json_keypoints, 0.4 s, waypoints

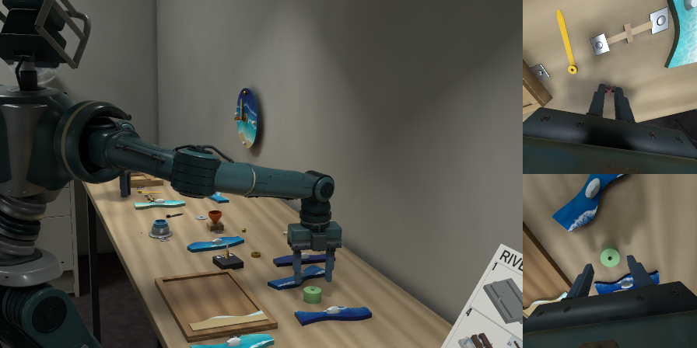R 305 -625 58, 1 0 -100, 77 -64 1, 60. L 557 295 17, 1 0 -100, -89 -45 -1, 18. Base. Camera -898 -1424 667, 76 60 -25, 62 -78 2
{"right": {"points": [303.8, -625.4, 178.1, 274.1, -599.7, 57.9, 335.5, -651.0, 58.4]}, "left": {"points": [555.5, 295.1, 137.3, 539.6, 286.0, 17.2, 573.4, 303.1, 17.4]}, "base": [0.0, 0.0, 0.000]}

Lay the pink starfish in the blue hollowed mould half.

{"left": {"points": [543.5, 272.2, 196.9, 529.1, 264.0, 76.8, 560.2, 279.8, 77.1]}}
